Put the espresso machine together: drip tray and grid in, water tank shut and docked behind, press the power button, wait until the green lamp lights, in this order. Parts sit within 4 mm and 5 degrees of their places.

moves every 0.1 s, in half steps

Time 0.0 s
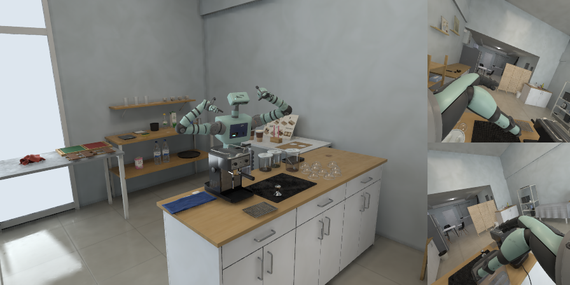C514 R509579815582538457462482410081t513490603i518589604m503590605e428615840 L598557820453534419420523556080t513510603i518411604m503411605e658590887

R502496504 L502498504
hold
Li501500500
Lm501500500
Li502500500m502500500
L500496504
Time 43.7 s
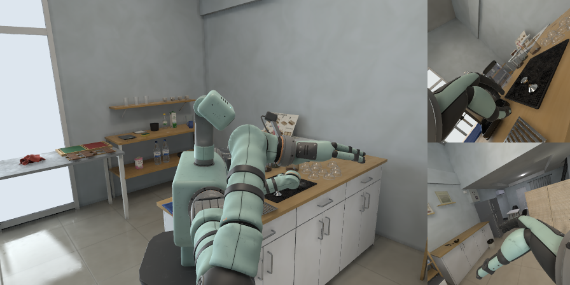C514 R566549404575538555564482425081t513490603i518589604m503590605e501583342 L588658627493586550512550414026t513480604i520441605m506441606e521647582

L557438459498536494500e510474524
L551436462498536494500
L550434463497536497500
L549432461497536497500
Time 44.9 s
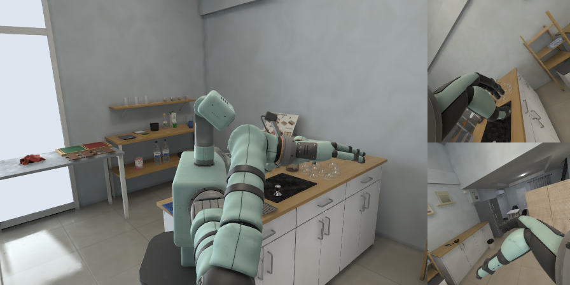C514 R566549404575538555564482425081t513490603i518589604m503590605e501583342 L626613597535588531449546427026t513480604i520441605m506441606e537625590

L556430458496536495500
L556432458496536495500
L554434458496536495500
L550438463498532494500
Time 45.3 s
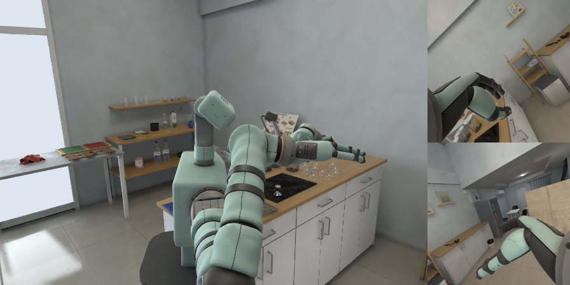C514 R566549404575538555564482425081t513490603i518589604m503590605e501583342 L639598587544588518432546443026t513480604i520441605m506441606e545615589

L537452474498524494500
L524470484497516497500
L510484492
hold
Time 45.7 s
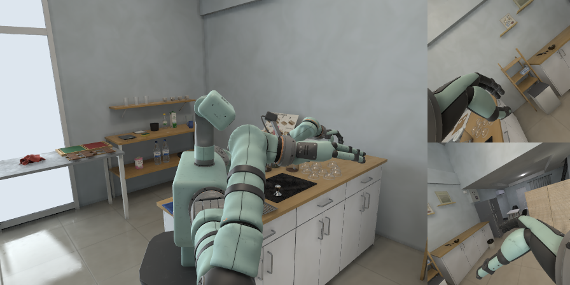C514 R566549404575538555564482425081t513490603i518589604m503590605e501583342 L644593583547587512427546449026t513480604i520441605m506441606e549610587

hold
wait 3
L496500502
hold
hold
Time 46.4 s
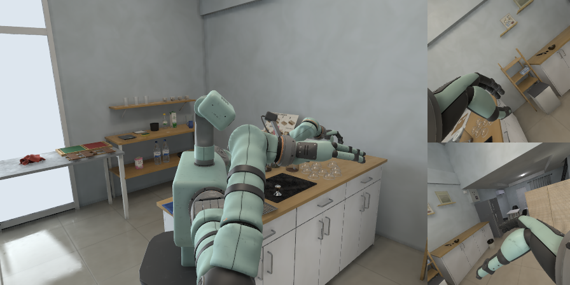C514 R566549404575538555564482425081t513490603i518589604m503590605e501583342 L643593584547587512428546449026t513480604i520441605m506441606e549610587

hold
L498496501
Ri501500500
Rm501500500
Ri502500500m502500500
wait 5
B500500502
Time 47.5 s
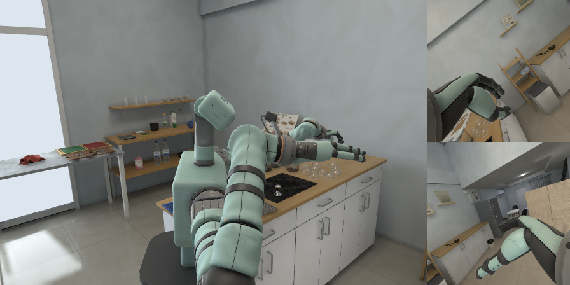C514 R566549404575538555564482425081t513490603i520589604m505590605e501583342 L643593584547587512428546449026t513480604i520441605m506441606e549610587

B501498510
B502496521
B502495531
B503493540
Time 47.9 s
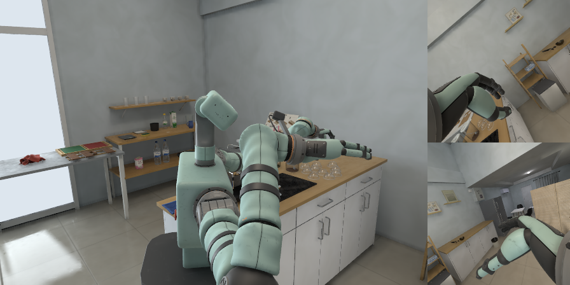C514 R572549408570538560569482430081t513490603i520589604m505590605e510583341 L636593593546587516432546443026t513480604i520441605m506441606e543610589

B504492549
B505491558
B505489564
B506488569
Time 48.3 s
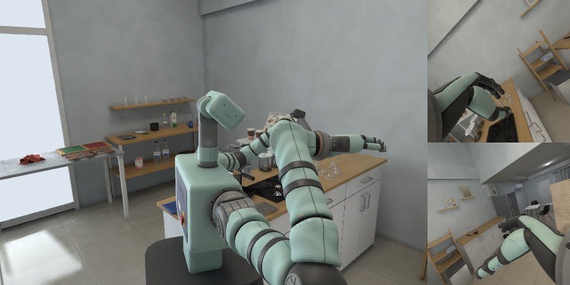C514 R586549421558538572581482444081t513490603i520589604m505590605e535583343 L614593614542587524443546432026t513480604i520441605m506441606e525610593

B506488574
B507488576
B507487577
B506487577
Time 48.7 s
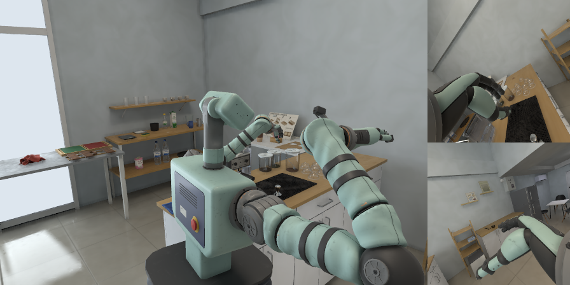C514 R600549440539538584592482465081t513490603i520589604m505590605e569583353 L581593635536587533461546420026t513480604i520441605m506441606e500610593

B506488575
B506489571
B506489566
B505490559
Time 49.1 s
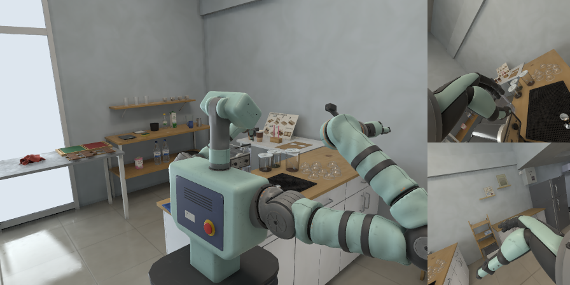C514 R608549460520538590597482486081t513490603i520589604m505590605e597583369 L548593646528587540479546414026t513480604i520441605m506441606e477610588

B504491552
B503493544
B503494535
B502496524
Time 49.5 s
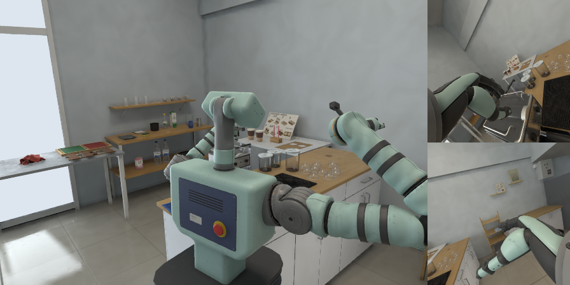C514 R611549472509538592598482498081t513490603i520589604m505590605e613583382 L528593649522587543490546412026t513480604i520441605m506441606e463610582

B501498513
B501499507
B501500511
B502500523
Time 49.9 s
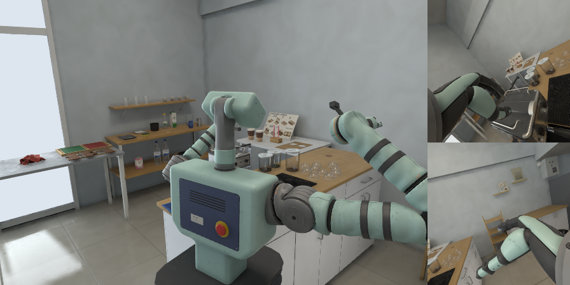C514 R611549476505538592598482502081t513490603i520589604m505590605e617583386 L521593650521587544493546412026t513480604i520441605m506441606e460610580

B504499536
B506499548
B507500558
B508500566
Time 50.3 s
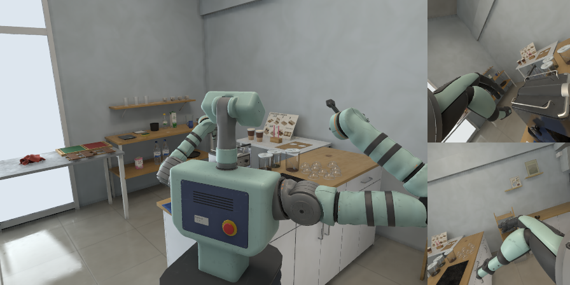C514 R609549495490538592597482518081t513490603i520589604m505590605e628583404 L493593653513587547508546412026t513480604i520441605m506441606e445610574

B508500570
B508500572
B508500571
B507500567
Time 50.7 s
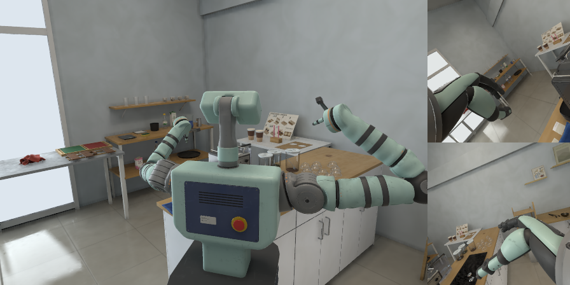C514 R601549520470538588590482538081t513490603i520589604m505590605e640583436 L453593648503587548527546415026t513480604i520441605m506441606e424610561

B506500560
B506499550
B505499539
B503500526
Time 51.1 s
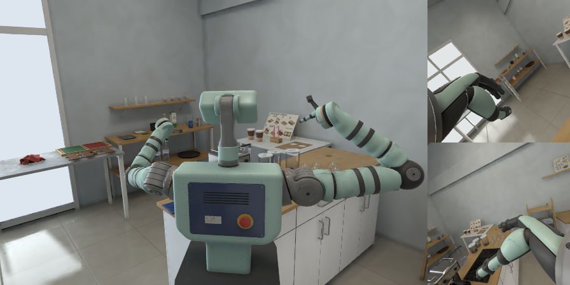C514 R594549535458538583584482551081t513490603i520589604m505590605e644583459 L429593641496587548539546420026t513480604i520441605m506441606e411610549

B501500513
hold
hold
hold
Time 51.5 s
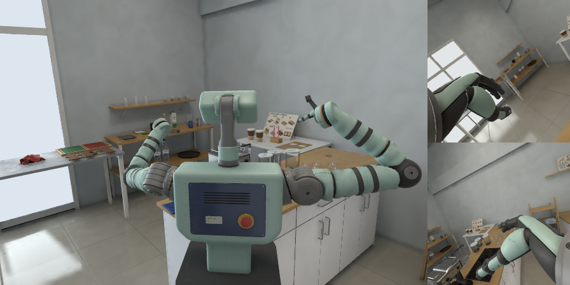C514 R593549536457538582583482552081t513490603i520589604m505590605e644583463 L426593639495587548540546421026t513480604i520441605m506441606e409610547

hold
hold
hold
hold
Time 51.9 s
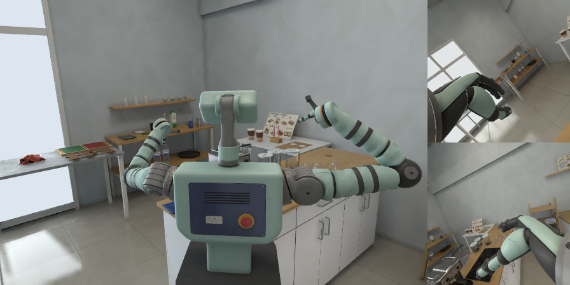C514 R593549536457538582583482552081t513490603i520589604m505590605e644583463 L427593640495587548540546421026t513480604i520441605m506441606e409610547

hold
R498498496 L498498496
R499506498e501508502 L499506498e506514504
R500516500e500520506 L500516500e512530508
R500526500e502532510 L500528500e513544510
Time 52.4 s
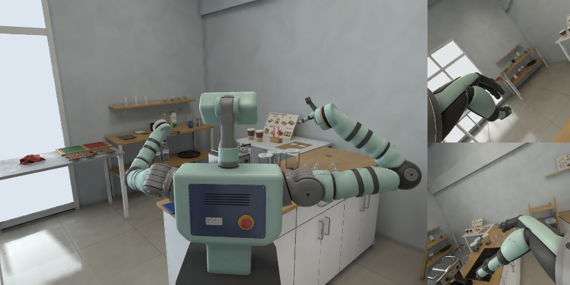C514 R593551536457538582583482552081t513490603i520589604m505590605e644585463 L427596640495587548540546421026t513480604i520441605m506441606e410613548

R500536500e502540510 L500536500e510552509
R500544500e502548510 L500544500500500500500e510558509
R499544498e503548512 L499546498e507558508
R499540498498500501500e501544513 L499540498e506552509
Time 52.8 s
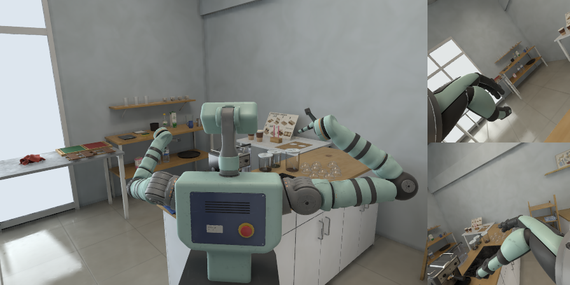C514 R593561537457538582583482552081t513490603i520589604m505590605e645596466 L427606640495588548540546420026t513480604i520441605m506441606e412626549

R499536498e501540513 L499536498e506550510
R499536498e501540513 L499536498e507550512
R499534498e501540513 L499534498e507548512
R499534498e501540513 L499534498498500501500e507548512
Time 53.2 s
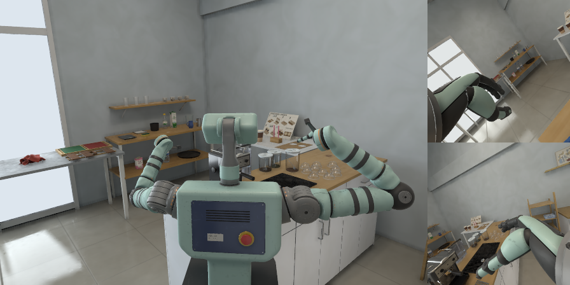C514 R593570537457538582584483552081t513490603i520589604m505590605e645605468 L427615641495588548540546420026t513480604i520441605m506441606e413637551

R499534498e501540513 L498534496e505548513
R498536496e502542514 L499536498e505552513
R498538496e502544516 L501538497e507554512
R499536498e502542516 L501534497e507552512
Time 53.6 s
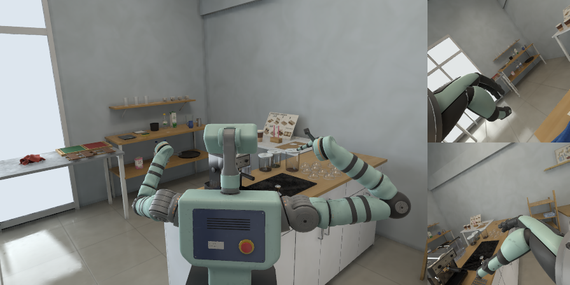C514 R593579537457538582584483552081t513490603i520589604m505590605e646615472 L427624640495588547540545420026t513480604i520441605m506441606e415649554

R499534498e502540514 L499534498e505550513
R499536498e502540516 L499536498e506552515
R498534496e500540517 L499536498e509554516
R498534496e500540517 L499534498e509554518
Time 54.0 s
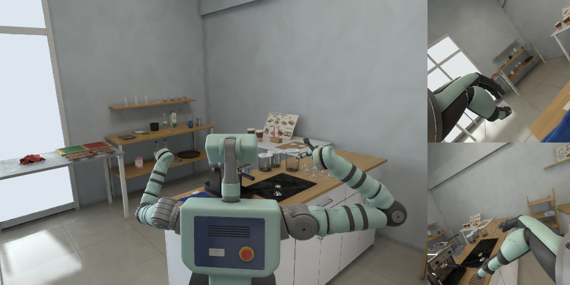C514 R593588537457538582584483552081t513490603i520589604m505590605e646624475 L427633641495588547540545420026t513480604i520441605m506441606e416661557

R498538496e501542519 L498534496e512556519
R498538496e501544519 L498534496e512558519
R498534496e501540519 L498532496502500499500e515556522
R500526494e500534522 L500524496e517552526
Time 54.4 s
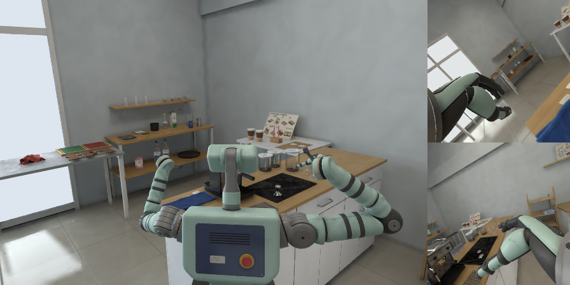C514 R593597537457538582584483552081t513490603i520589604m505590605e646633479 L427642640495588548540545420026t513480604i520441605m506441606e419673561

R499514492502500499500e500524517 L500512494e519538527
R497504493e499512509 Le520522518
R499498492 L498494494
hold
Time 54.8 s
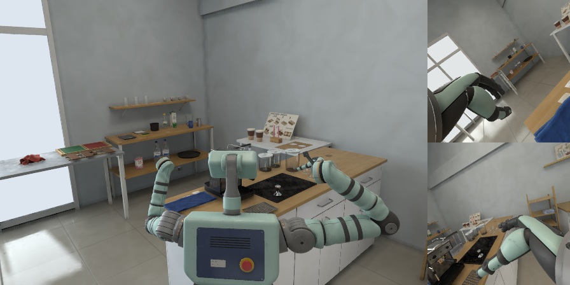C514 R593599536457538582584482552081t513490603i520589604m505590605e646636482 L426643640495588548540546420026t513480604i520441605m506441606e423678566

hold
hold
R499502503i500499501 L502502504
R503504507500500504500t500506501i500491501m500494500 L511492515503502501500
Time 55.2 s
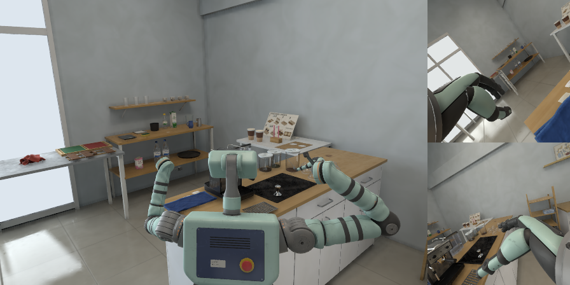C514 R593599536457538582584482552081t513490603i520589604m505590605e646636482 L427643640495588548540546420026t513480604i520441605m506441606e423678565

R507508512497498510500t500511501i500486501m500488500 L521480530503506501500
R511514517494498517500t500512501m500488500 L536472550503512501500
R514518524494498522500t500512500i500490499m500488500 L547468567503516501500
R517522530492498523500t500511500i500489500m500488500 L557468572503518501500
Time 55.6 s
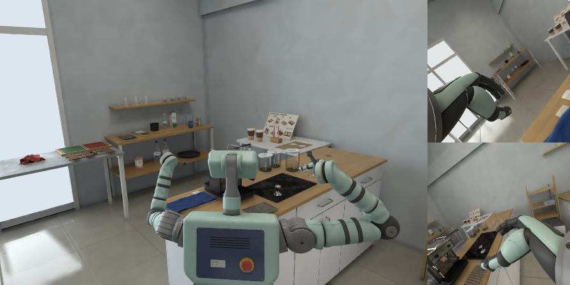C514 R595602541452535580584494554061t513502605i520574605m505577605e647641482 L434638651498587549533547418026t513480604i520441605m506441606e426670571

R516524534491500525500t500512500i500488500m500488500 L568470567504522500500
R515524537491500525500t500513500i500488500m500488500 L581472551506524500500
R513526538491498525500t500511500i500495500m500489500 L591476532507522501500
R511526539491500525500t500509500i500495500m500495500 L599478509505522502500
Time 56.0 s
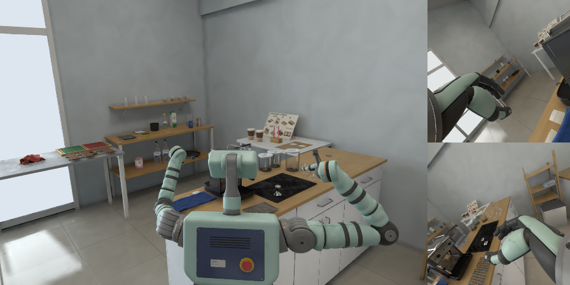C514 R598608549444531577583514554034t513516605i520561605m505563605e647647483 L452632663506586551518550415026t513480604i520441605m506441606e434662576

R510526539489500526500t500503500i500497500m500495500 L602482491504520500500
R506526541489500526500t500499500i500499500m500499500 L599486479504518500500
R502528542489500526500t500504499i500497499m500495499 L598486471504518500500
R500530541488500524500t500502500i500499500m500499500 L595488463502516499500
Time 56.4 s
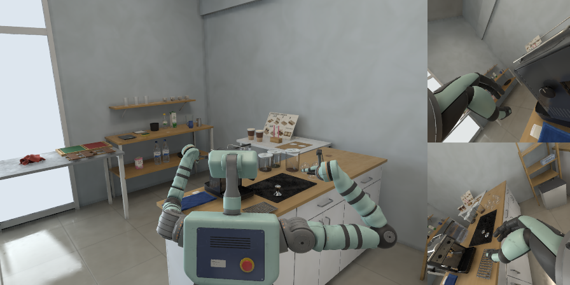C514 R600614559438525575577536552028t513519605i520559605m505559605e647651485 L475629659512584553506552415026t513480604i520441605m506441606e444661578

R498530542488502524500t500504499i500498499m500498499 L593490458502516499500
R494532543488502524500t501508498i500496499m500497499 L591492454503516501500e538504502
R492534544486502523500t500499500i500500501m500501500 L591492452503514501500
R488534546486502523500i500501501 L590494450502514499500
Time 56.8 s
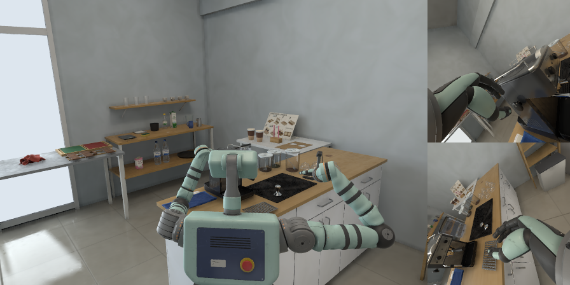C514 R599622569435520573569555547018t513525603i520556605m505556604e647652488 L497627650517583553496554416026t513480604i520441605m506441606e454662579

R487536547486502523500 L590498450502514499500
R483540548486502523500 L587498449503516501500
R479542550485502521500e498496531 L587500447501516502500
R476542547483504522500 L587504447501516502500
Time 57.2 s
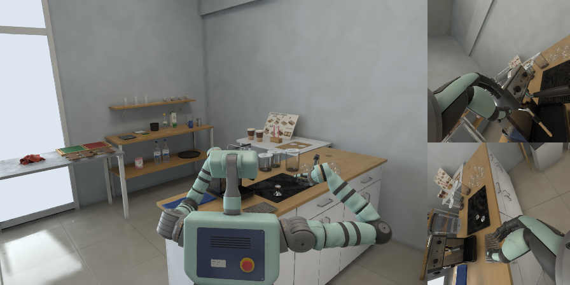C514 R596632581432517572558571539025t513521604i520558605m505558605e647651493 L517627638523583552486555418026t513480604i520441605m506441606e465664578

R473542545482504520500 L588506447503518501500
R471542544482504520500 L587510449503520501500e534504493
R470542543480506519500 L587514449503520501500e516496498
R468544543480506519500 L587522454504522500500e508494499
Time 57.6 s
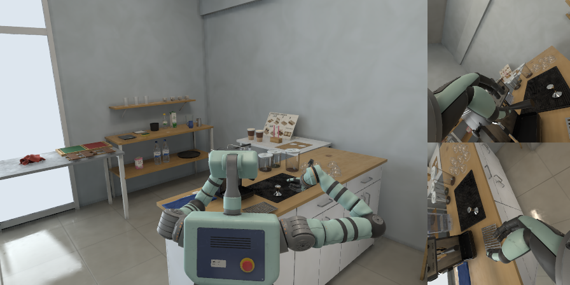C514 R590642592432516572547585525025t513521604i520558605m505558605e646649502 L538630627529582550474557422026t513480604i520441605m506441606e473664576

R466546544481506516500 L583530460504524500500e511504495
R464550543480508515500 L579544470503528501500e509516494
R462550539478508515500 L571560484504534500500
R459550538477508514500 L552576505504536500500
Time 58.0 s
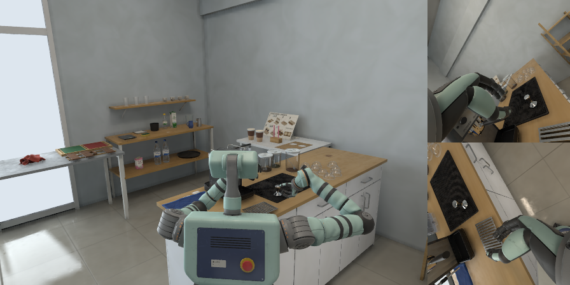C514 R583654602434519573536593508025t513521604i520558605m505558605e642654515 L557640620538580546457559432026t513480604i520441605m506441606e474667575

R461552536477510512500 L530586525504534500500
R463552530476512510500 L508590540504532500500e465538493
R466550527477514507500 L493590551505530502500
R469548524478514505500 L481586555504528500500
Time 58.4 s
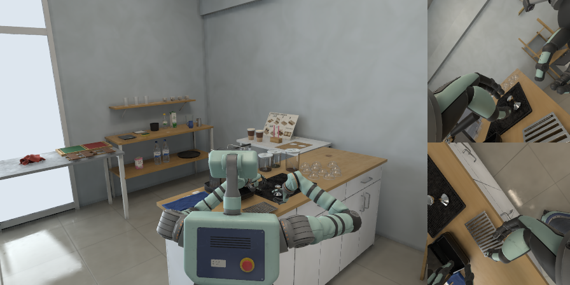C514 R575667610439527574528595488025t513521604i520558605m505558605e636659527 L562660628547580538441560446026t513480604i520441605m506441606e467674574

R472546520478514505500 L474584558504524500500
R477540518482514503500 L467580557504520500500
R482536514483512500500 L466574549504518498500
R486526508487510499500 L471554535502512499500
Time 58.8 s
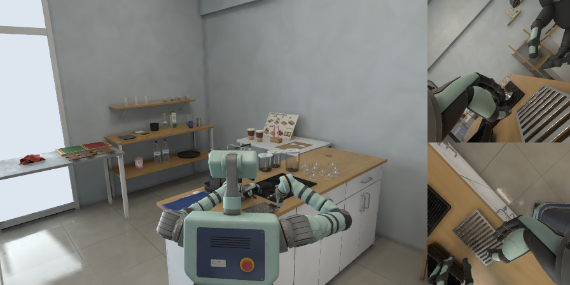C514 R570677614445537575524593471025t513521604i520558605m505558605e630661534 L556679640552579532432561459026t513480604i520441605m506441606e459675575

R491514504491508499500e483512518 L479532524503506501500
R496504502 L490514508
L496502500500500500500
hold
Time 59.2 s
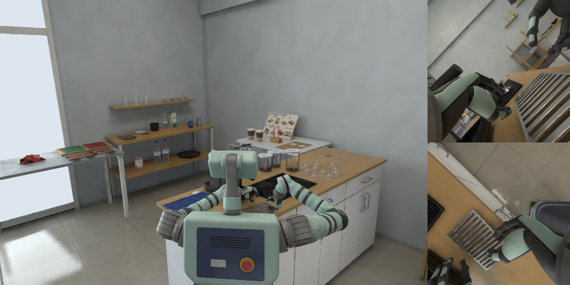C514 R569680615448540575523592467025t513521604i520558605m505558605e628663536 L554684644553579531431562461026t513480604i520441605m506441606e459674575

R497496497
hold
hold
L498494494
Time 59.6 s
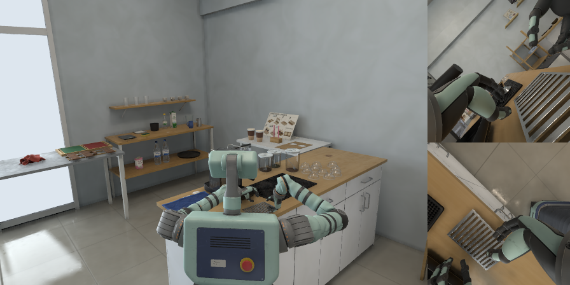C514 R569680615448540575523592467025t513521604i520558605m505558605e628663536 L554684643553579531431561461026t513480604i520441605m506441606e459675575

R497494497
L498496494
hold
L498496496
R499496498
L500502496
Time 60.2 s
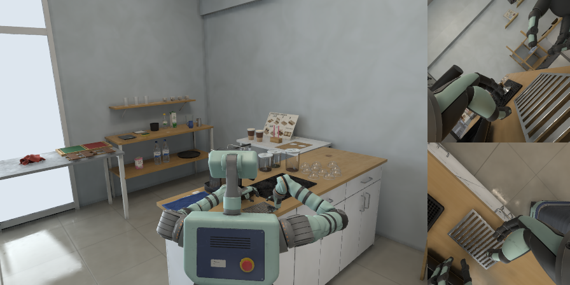C514 R569679615448540575523592467025t513521604i520558605m505558605e628663536 L554684643553579531431561461026t513480604i520441605m506441606e459675575

R502498499 L501516493
R504500498 L503524492500502500500
L501518493
R499496498 L500512496500500500500
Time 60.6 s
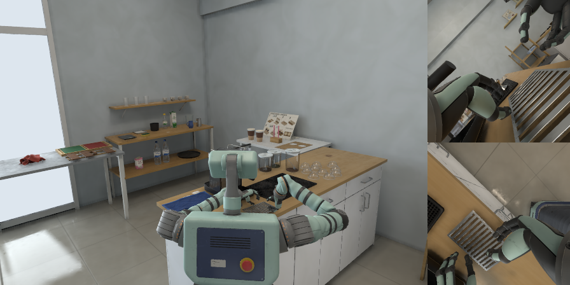C514 R570680615448540575523592467025t513521604i520558605m505558605e629663536 L555688642553579530431561462026t513480604i520441605m506441606e459677574

L498508496
L497506497
L497510499t500502501
L497510499
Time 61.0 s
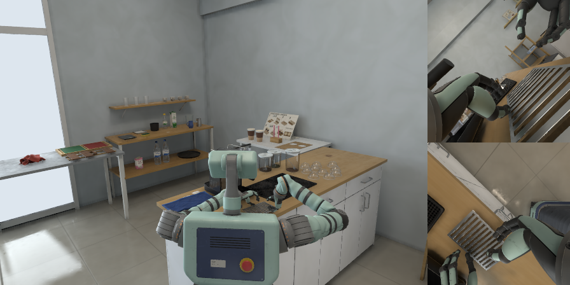C514 R570679615448540575523592467025t513521604i520558605m505558605e629663536 L555690642553579531431562462022t513476603i520441605m506441606e460677574

Lt499506502
Lt499508502
Lt500510502
Lt501510502
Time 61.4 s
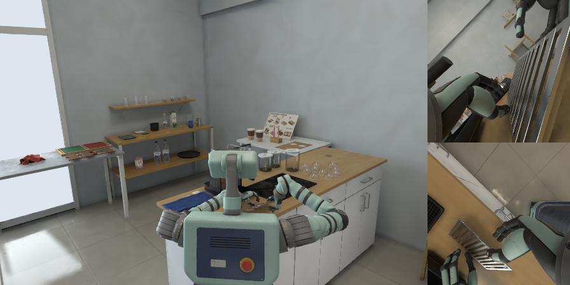C514 R570680615448540575523592467025t513521604i520558605m505558605e629663536 L555691643553579530431561462022t512476604i520441605m506441606e460678574

Lt501510502
R496498502 Lt502511502
R491504510 Lt502511501
R486508514 Lt502512501
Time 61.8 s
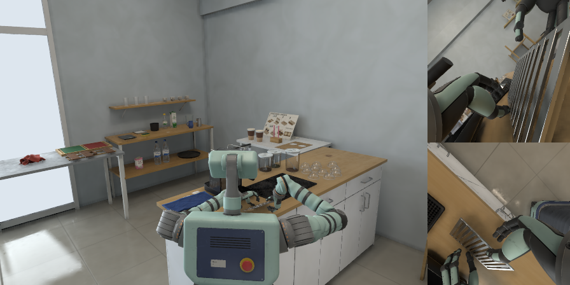C514 R569681617448540575523592467025t513521604i520558605m505558605e628663537 L555691643553579531431562462023t512477604i520441605m506441606e460678574

R483510518 Lt503512501
R485510517 Lt503513501
R486508514 Lt503513501
R489504511 Lt503514501
